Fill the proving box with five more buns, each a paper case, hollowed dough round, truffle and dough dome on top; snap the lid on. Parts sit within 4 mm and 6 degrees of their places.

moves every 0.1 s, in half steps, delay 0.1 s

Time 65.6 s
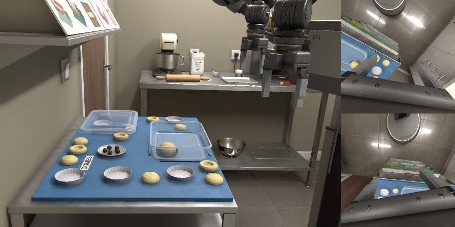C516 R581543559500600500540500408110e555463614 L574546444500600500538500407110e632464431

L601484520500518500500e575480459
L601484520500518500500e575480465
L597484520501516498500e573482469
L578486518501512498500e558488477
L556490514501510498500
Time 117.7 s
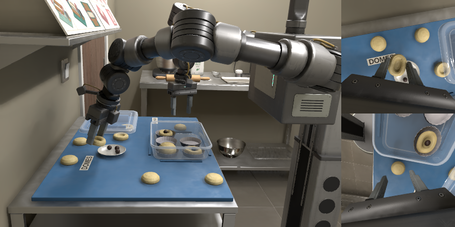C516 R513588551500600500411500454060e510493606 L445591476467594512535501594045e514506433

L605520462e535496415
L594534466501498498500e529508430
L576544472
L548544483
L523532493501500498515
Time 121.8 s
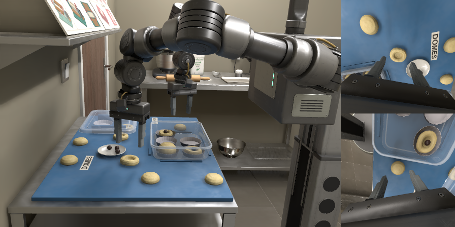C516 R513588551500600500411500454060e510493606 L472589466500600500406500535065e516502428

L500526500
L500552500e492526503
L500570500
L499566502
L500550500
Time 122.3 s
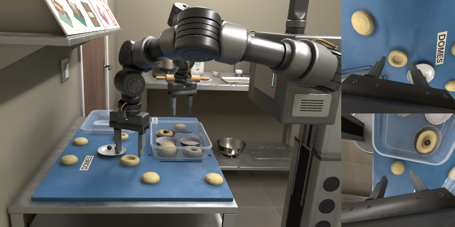C516 R513588551500600500411500454060e510492606 L471598466500600500407500536065e515506429

L500532500499500502482
hold
R502498501 L502504501
hold
R500498500 L500500500500500500497
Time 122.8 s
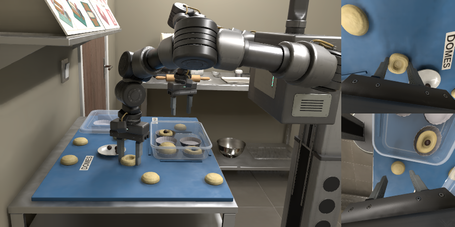C516 R513588551500600500411500454060e509492606 L472604466500600500407500536047e514511429

hold
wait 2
L502498501
L502482501
L503462504500500500503
L510436516
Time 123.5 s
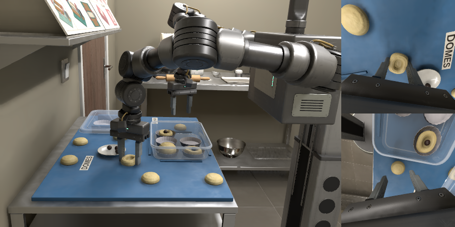C516 R513588551500600500411500454060e510492606 L472603466500600500407500536044e514510429

L523420531
L538422554500500500497e510438520
L551440574e509438533
L560466587501500498496e502458541
L563488590e494484544
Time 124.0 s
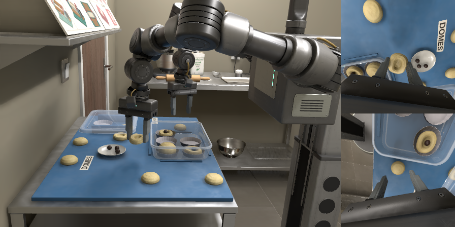C516 R513588551500600500411500454060e510492606 L478587476499600500407499535045e516498432

L563500590501498498503e491496547
L560500587
L559500584
L556504578
L541520558
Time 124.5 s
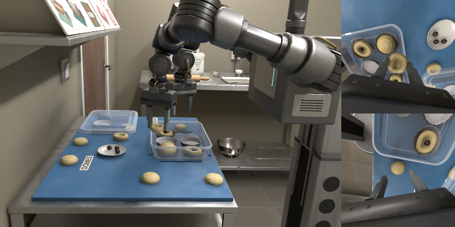C516 R513588551500600500411500454060e510492606 L493585497500600500406500535047e515495443

L525536536
L511550514
L503556504
L501550498
L500538500500500500513
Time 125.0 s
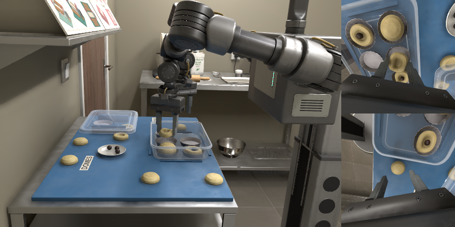C516 R513588551500600500411500454060e510492606 L499594506500600500406500535047e512502450

L500520500
hold
hold
hold
hold
R500520500 L500482500
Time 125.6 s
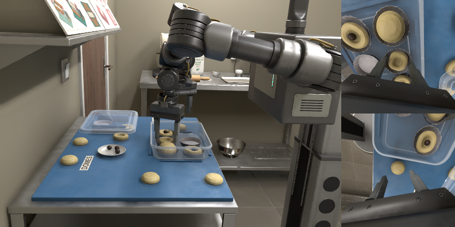C516 R513588551500600500411500454060e510492606 L499599505500600500406500535060e511506451

R500540500 L498464499
R502556501 L490448497503494499500
R502556501 L479448492507486499462e511466477
R500552500 L462460486512476497500
R500544500 L449478482515470496500
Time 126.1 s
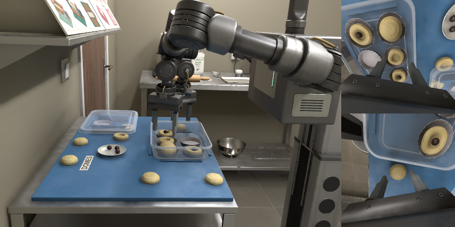C516 R513598551500600500411500454060e507500604 L496590505500600503404499529055e513500448

R500532500 L441492480518464495500
R500520500500500500483 L437498479520462496500
L437500479521462499500
R500502500 L435498478520462501500
L436498480521462503500
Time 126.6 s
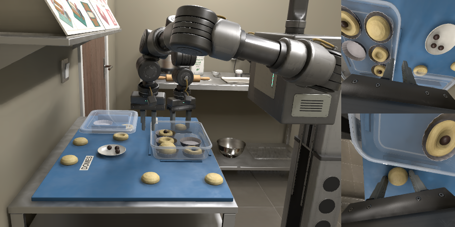C516 R513604551500600500411500454050e505506604 L482588500500598519400500500022e513504437

L434498479521462503500
L434500479520462505500
L433504479520462505500
L435508478519462507500e506524470
R502496501 L433512477519462507500e507530468
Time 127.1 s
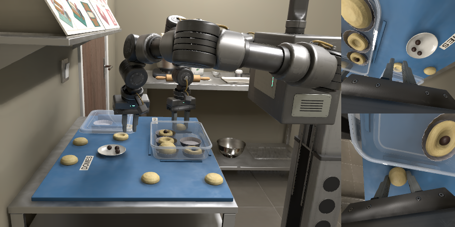C516 R513604551500600500411500454043e505506604 L466588495489594533405500468022e514511428

R502482501 L435512478516464508500
R500462500e510464503 L439512479515466510500
R499440497e515446505 L454510485512474508500
R496426494e520438505 L472508489508482506500
R490432480 L487502496
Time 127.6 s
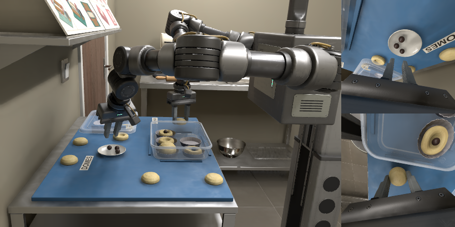C516 R513596551500600500411500454043e507500604 L452591490474588539417501444022e515518422

R479450465
R469474445
R458492431
R454500420
R456500421
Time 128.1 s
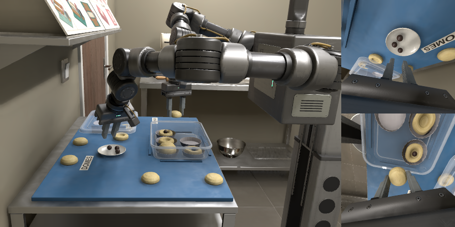C516 R506587540501600500411501454043e508493597 L451591490472588540418500442022e515519422

R461500433499498502500
R470502448 L502500501
R480510468
R490520484
R495534496
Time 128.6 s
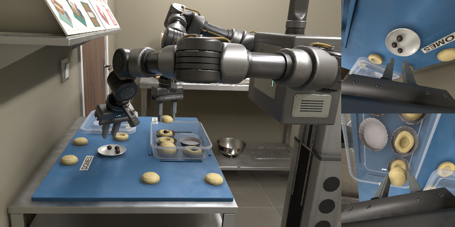C516 R498589526500600500412500453043e507495582 L451592490472587540418500442022e515519422

R500544500
R500542500
R500532500500500500514
R500518500
hold
